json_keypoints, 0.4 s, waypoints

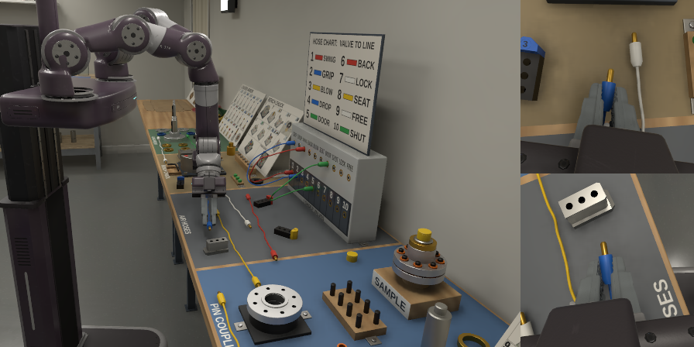R 410 -177 45, 7 -57 -82, -99 -13 0, 13. L 364 206 44, -5 57 -82, 100 9 0, 13. Base. Camera 511 -1266 550, 3 95 -31, 100 -2 4
{"right": {"points": [401.4, -108.7, 143.9, 426.8, -174.4, 45.3, 393.7, -178.9, 45.4]}, "left": {"points": [370.2, 137.3, 142.3, 380.4, 207.6, 44.1, 347.2, 204.5, 44.1]}, "base": [0.0, 0.0, 0.000]}

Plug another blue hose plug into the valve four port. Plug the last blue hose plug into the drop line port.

{"right": {"points": [386.8, -101.9, 293.5, 432.2, -154.3, 195.0, 415.4, -165.2, 195.1]}, "left": {"points": [353.7, 137.5, 292.3, 386.3, 199.4, 194.3, 367.4, 206.1, 194.3]}, "base": [0.1, -0.1, 0.000]}
